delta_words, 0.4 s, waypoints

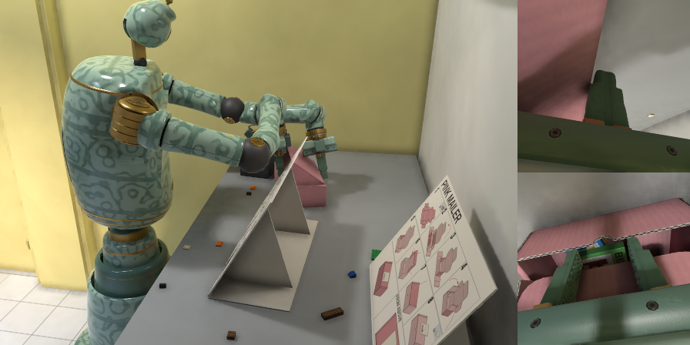R 64 604 1441, 13 99 2, -8 -1 100, 50. L 211 631 1446, 17 89 -42, 98 -17 5, 0. Base. Camera 1495, 0 39 92, 100 1 0

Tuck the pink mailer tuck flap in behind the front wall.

R left 6 down 7 near 1 tipaway 1 tipright 5 open 1 L right 2 down 12 near 5 ccw 1 tipright 1 open 1 B500500500
